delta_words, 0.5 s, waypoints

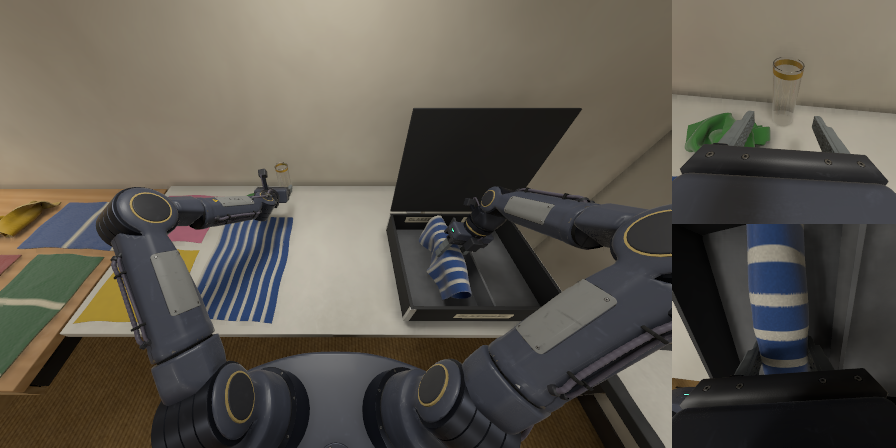R 354 591 393, -21 98 0, 98 21 0, 56. L -227 574 690, 0 42 91, 100 0 0, 84. Base. Head 0 49. Camera 687, 0 75 66, 100 0 0

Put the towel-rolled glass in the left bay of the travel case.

R left 30 down 35 tipaway 0 close 4 L right 0 tipaway 0 B500500500 E499500
